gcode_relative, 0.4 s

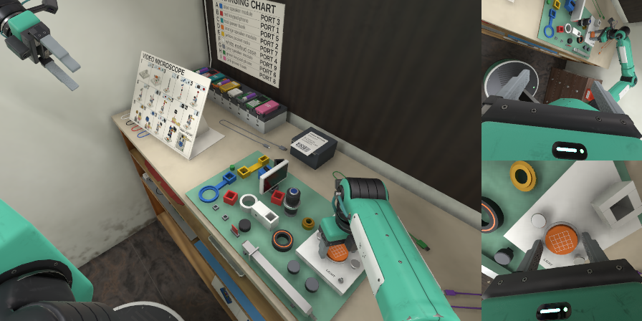R 522 -496 44, 0 -1 -100, 66 -75 0, 70. L 405 145 406, 13 -64 -76, -17 -77 62, 110. Camera 132 -470 651, 62 40 -68, 52 -85 -3

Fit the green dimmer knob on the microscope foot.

T1 G91 G1 X-0.4 Y-0.1 Z7.8
